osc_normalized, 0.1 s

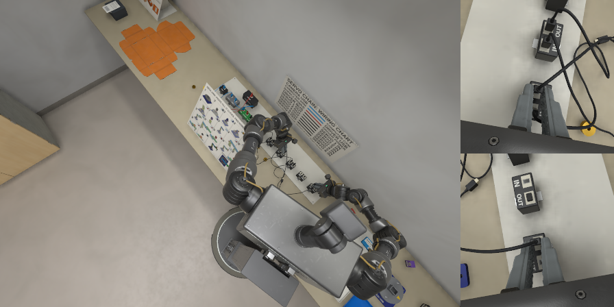R 482 -97 864, 12 45 -88, 97 -26 0, 12. L 558 181 862, -12 -45 -88, -96 26 0, 12. Base. Camera -115 233 2284, 30 14 -94, 58 -81 6

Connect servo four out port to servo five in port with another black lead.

[0.005, -0.001, -0.013, 0.000, 0.000, 0.000, 1.00, 0.000, -0.001, -0.005, 0.000, 0.000, 0.000, 1.00, 0.000, 0.000, 0.000]
